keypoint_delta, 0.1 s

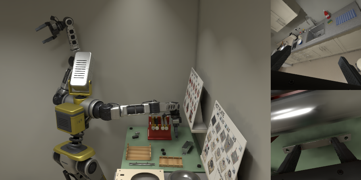R 297 915 1923, 8 100 0, 4 0 100, 73. L -635 182 1888, -83 42 -37, 8 75 66, 110. Base. Camera 1806, 0 29 96, 100 1 0

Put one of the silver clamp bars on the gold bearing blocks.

R497466501500499510499499490 L499500500
